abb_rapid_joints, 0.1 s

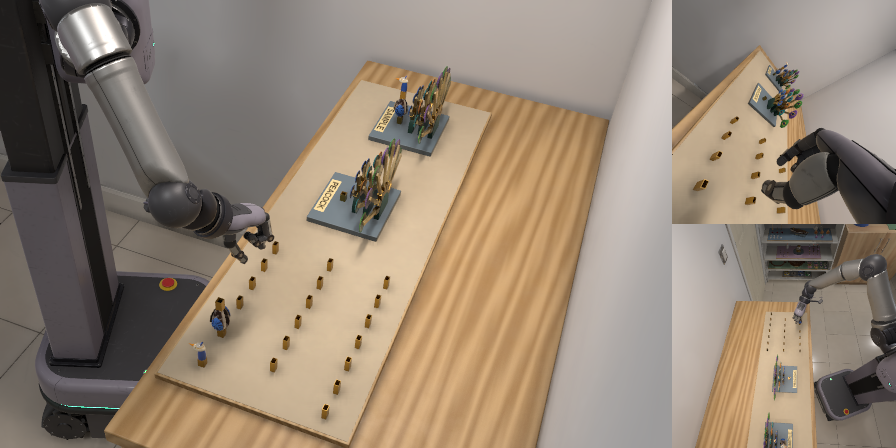R joints 170 42 -54 97 38 -57 -135, 357 -455 154, 20 1 -98, 69 71 15, 13, tips 12 21 105, 13 57 105, 6 36 62, -9 34 55. Torso joints 767. Base. Camera 447 -1345 1015, 3 74 -67, 100 1 6
MoveAbsJ [170.0,41.9,-53.6,97.3,38.0,-56.7,-135.5], vmax, fine, tool0;
g_MoveTo 13.2;
Set_thumb [12.4,21.0,104.7];
Set_index [12.6,57.2,105.4];
Set_middle [5.6,36.3,61.7];
Set_ring [-8.5,33.6,55.0];
Set_torso [766.7];
Set_base [0.0,0.0,0.0];

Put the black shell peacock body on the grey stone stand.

MoveAbsJ [170.4,42.5,-57.6,94.9,35.1,-61.3,-145.9], vmax, fine, tool0;
g_MoveTo 13.4;
Set_thumb [12.4,20.5,104.7];
Set_index [12.5,57.0,105.3];
Set_middle [5.5,36.4,61.9];
Set_ring [-8.5,33.7,54.3];
Set_base [0.1,0.1,0.0];
